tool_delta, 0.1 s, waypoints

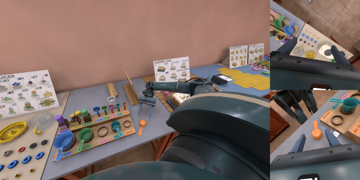R 64 499 373, -25 59 -77, -95 1 32, 64. L -505 167 3, 1 100 -1, -77 0 -64, 110. Base. Head -40 38. Camera 568, 0 61 79, 100 0 0

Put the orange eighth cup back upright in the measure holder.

R487503531499500501500 L501500500500499500500 B500500500 E505500
